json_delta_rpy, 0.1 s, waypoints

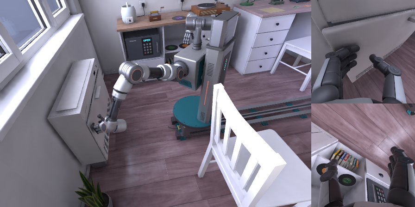R 403 -518 670, 0 0 -100, 0 100 0, 126, tips 0 -75 145, 23 74 147, 0 74 147, -23 74 147. L 345 789 548, 90 16 -40, 18 -98 0, 30, tips 0 25 145, 23 -17 145, 0 -23 147, -23 -23 147. Base. Camera -482 1072 1376, 51 -55 -67, -77 -63 -8

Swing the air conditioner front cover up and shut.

{"right": {"position": {"x": 0.1, "y": 0.3, "z": 0.9}}, "left": {"position": {"x": 7.6, "y": 4.9, "z": 0.0}, "rotation": {"roll": -0.1, "pitch": 0.1, "yaw": -0.2}, "thumb": {"thumb_x": 0.0, "thumb_y": 0.1, "thumb_z": 0.0}, "index": {"index_x": 0.0, "index_y": -11.0, "index_z": 4.0}, "middle": {"middle_x": 0.0, "middle_y": -0.5, "middle_z": 0.0}, "ring": {"ring_x": 0.0, "ring_y": -0.5, "ring_z": -0.1}}, "base": {"forward": 0.2, "left": 0.2, "turn_left": 0.0}}
